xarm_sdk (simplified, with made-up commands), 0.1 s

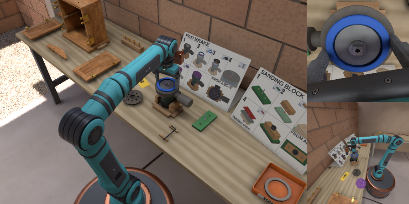R 504 34 179, 0 0 -100, -9 100 0, 102. Base. Camera -327 -559 1084, 54 45 -71, 60 -80 -5
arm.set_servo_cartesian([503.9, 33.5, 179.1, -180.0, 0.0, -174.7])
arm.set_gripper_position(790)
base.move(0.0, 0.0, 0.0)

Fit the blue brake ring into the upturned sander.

arm.set_servo_cartesian([503.9, 33.5, 178.1, -180.0, -0.1, -174.7])
arm.set_gripper_position(850)
base.move(0.1, 0.1, 0.0)
